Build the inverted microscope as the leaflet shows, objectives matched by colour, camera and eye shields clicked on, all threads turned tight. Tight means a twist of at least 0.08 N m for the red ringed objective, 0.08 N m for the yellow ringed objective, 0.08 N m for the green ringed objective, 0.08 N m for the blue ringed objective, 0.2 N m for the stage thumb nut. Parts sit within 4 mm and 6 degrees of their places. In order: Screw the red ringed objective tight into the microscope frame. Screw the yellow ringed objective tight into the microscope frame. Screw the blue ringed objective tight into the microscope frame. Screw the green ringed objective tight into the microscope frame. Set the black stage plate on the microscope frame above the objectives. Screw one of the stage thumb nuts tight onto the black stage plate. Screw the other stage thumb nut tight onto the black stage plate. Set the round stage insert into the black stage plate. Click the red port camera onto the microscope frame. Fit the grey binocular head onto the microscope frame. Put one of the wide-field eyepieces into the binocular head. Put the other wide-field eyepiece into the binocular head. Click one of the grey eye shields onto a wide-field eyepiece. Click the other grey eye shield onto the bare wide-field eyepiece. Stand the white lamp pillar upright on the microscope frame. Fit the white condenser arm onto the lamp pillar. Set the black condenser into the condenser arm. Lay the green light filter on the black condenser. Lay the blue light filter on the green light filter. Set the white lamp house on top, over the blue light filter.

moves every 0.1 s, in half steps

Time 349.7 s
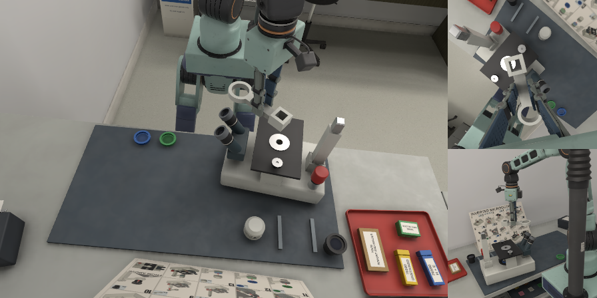C556 R526612362504600500433503426023e501521444

R614466491496440496500
R610472489496448496500
R598484492496458496500
R576498494498472496500e496514454
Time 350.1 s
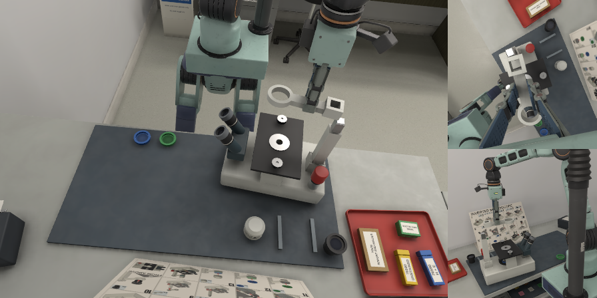C556 R550606360506600499470501405023e501523433

R542514495498486496500
R514526497500494498500
R502520500500498498500
hold
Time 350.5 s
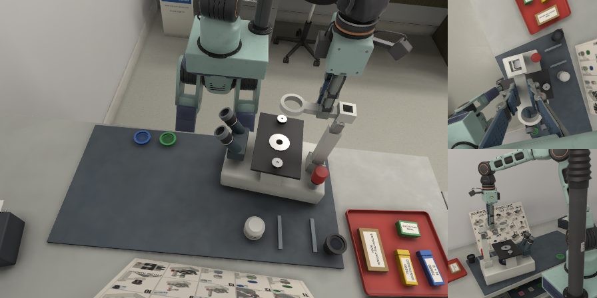C556 R558610359508600499481501402023e500525429

hold
hold
hold
R498502500
R498506500
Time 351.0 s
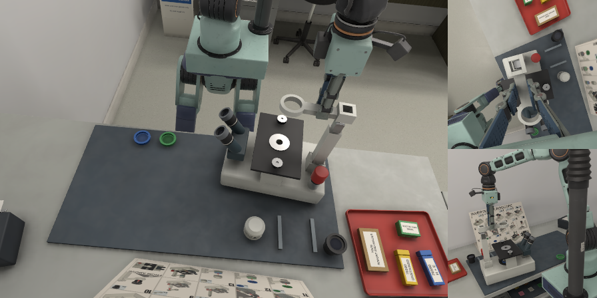C556 R558610359508600499481501402023e500525429

R498508500
R500508500
R500508500
R500510500
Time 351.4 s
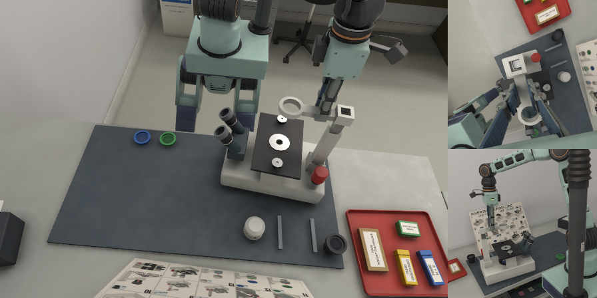C556 R558612359508600499480501402023e500525428

R500510500
R500508500
R500508500
R500510500
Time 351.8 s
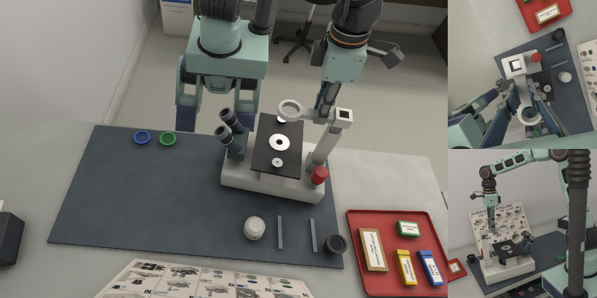C556 R558614359508600499480501402023e500525428

R500510500
R500508502
R500508502
R500508500
